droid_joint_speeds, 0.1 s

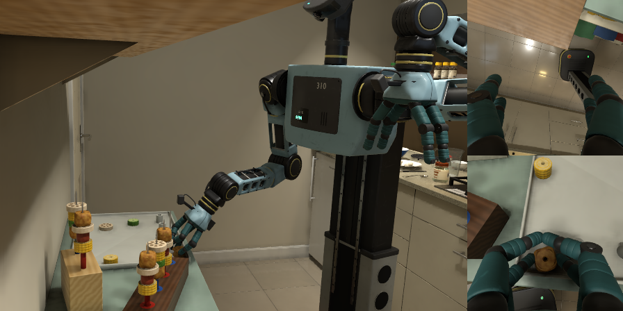R joints -22 9 -16 114 -20 -56 125, 424 -200 44, 63 -11 -76, -17 -98 0, 0, tips 19 -9 126, 19 3 124, -19 22 130, -19 -21 130. L joints 86 110 -57 125 -71 113 -70, 272 435 427, 0 0 -100, 0 -100 0, 112, tips 19 66 131, 19 -66 131, -19 -66 131, -19 66 131. Torso joints 874. Base. Camera 937 972 548, -50 -85 -18, -86 50 4

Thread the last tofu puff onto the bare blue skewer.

[0.00, 0.06, -0.03, 0.24, 0.06, -0.23, -0.04, 1.00, 0.000, -0.206, 0.091, 0.000, 0.320, 0.152, 0.000, 0.318, 0.169, 0.000, -0.321, 0.169, 0.00, 0.00, 0.00, 0.00, 0.00, 0.01, 0.00, 0.00, 0.000, 0.000, 0.000, 0.000, 0.000, 0.000, 0.000, 0.000, 0.000, 0.000, 0.000, 0.000, -0.001, 0.000, 0.000, 0.00]
